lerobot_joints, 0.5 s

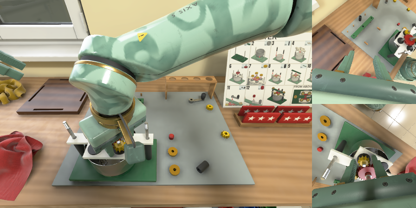R joints 136 -1 -107 106 -89 72 36, 386 87 978, 12 12 -99, -68 73 1, 40. L joints 98 70 -58 89 146 -108 -3, 540 366 1089, 30 -53 -79, -87 -48 0, 50. Torso joints 239. Base. Head 0 42. Camera 193 0 1279, 74 0 -67, 0 -100 0
{"right_j1.pos": 135.7, "right_j2.pos": -0.5, "right_j3.pos": -106.6, "right_j4.pos": 106.2, "right_j5.pos": -88.5, "right_j6.pos": 72.0, "right_j7.pos": 36.1, "right_grip.pos": 36, "left_j1.pos": 97.5, "left_j2.pos": 70.1, "left_j3.pos": -57.5, "left_j4.pos": 89.1, "left_j5.pos": 146.4, "left_j6.pos": -107.7, "left_j7.pos": -2.9, "left_grip.pos": 45, "t1.pos": 238.9, "forward.pos": 0.0, "left.pos": 0.0, "turn_left.pos": 0.0, "pan.pos": 0.0, "tilt.pos": 41.9}

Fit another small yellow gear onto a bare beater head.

{"right_j1.pos": 141.7, "right_j2.pos": 11.5, "right_j3.pos": -104.1, "right_j4.pos": 118.7, "right_j5.pos": -85.6, "right_j6.pos": 76.3, "right_j7.pos": 39.4, "right_grip.pos": 45, "left_j1.pos": 97.5, "left_j2.pos": 70.1, "left_j3.pos": -57.5, "left_j4.pos": 89.1, "left_j5.pos": 146.4, "left_j6.pos": -107.7, "left_j7.pos": -2.9, "left_grip.pos": 45, "t1.pos": 238.9, "forward.pos": 0.0, "left.pos": 0.1, "turn_left.pos": 0.0, "pan.pos": 0.1, "tilt.pos": 41.9}
